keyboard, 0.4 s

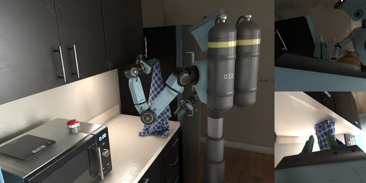R 278 642 1612, -75 63 -21, 34 10 -93, 44. L 106 183 1471, 75 -24 61, 64 48 -60, 2. Camera 1678, -2 26 97, 100 7 0

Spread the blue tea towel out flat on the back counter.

R> a5 f12 w4 l3 L> a22 f39 s30 k3 q4 l5
